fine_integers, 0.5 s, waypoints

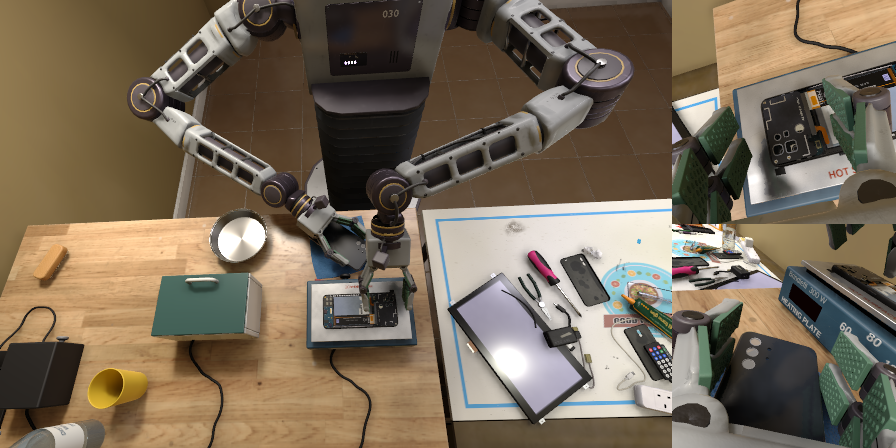R 551 -68 45, 59 76 -27, 78 -62 -1, 76. L 695 -5 122, 71 -1 -71, -1 -100 1, 73. Camera 830 -78 822, -40 -4 -91, 3 100 -5
55113,-6793,4456,-19381,-9291,-14634,7610,69493,-455,12198,28881,-5,11988,7251

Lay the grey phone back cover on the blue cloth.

55188,-6702,3327,-19387,-9295,-14636,5996,69492,-464,12205,28883,-6,11987,7251
